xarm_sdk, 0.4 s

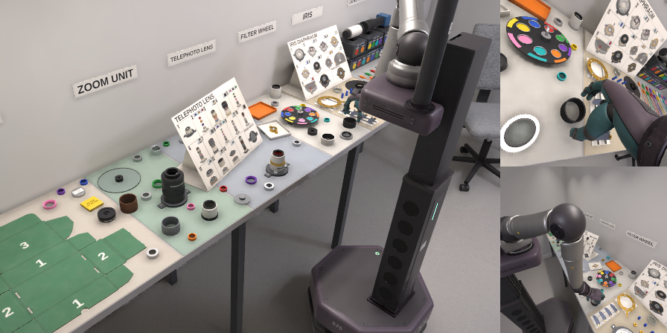R 386 -277 55, 0 0 -100, 93 -36 0, 72, tips 15 3 124, 24 90 125, 6 91 125, -10 40 66, -21 39 60. Base. Camera -526 1434 1056, 55 -61 -57, -73 -68 3
arm.set_servo_cartesian([386.4, -276.6, 55.3, 180.0, -0.3, 68.8])
arm.set_gripper_position(639)
arm.move_thumb(14.9, 3.1, 124.2)
arm.move_index(23.6, 90.1, 125.3)
arm.move_middle(5.9, 90.6, 125.5)
arm.move_ring(-9.7, 39.9, 66.0)
arm.move_little(-21.4, 38.7, 59.9)
base.move(0.0, 0.0, 0.0)

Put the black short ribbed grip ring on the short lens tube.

arm.set_servo_cartesian([387.1, -274.5, 53.7, 179.9, -0.3, 68.8])
arm.move_thumb(14.9, 3.2, 124.2)
arm.move_index(24.2, 90.2, 125.4)
arm.move_middle(5.9, 90.4, 125.5)
arm.move_ring(-9.7, 39.9, 65.9)
arm.move_little(-21.2, 38.7, 60.0)
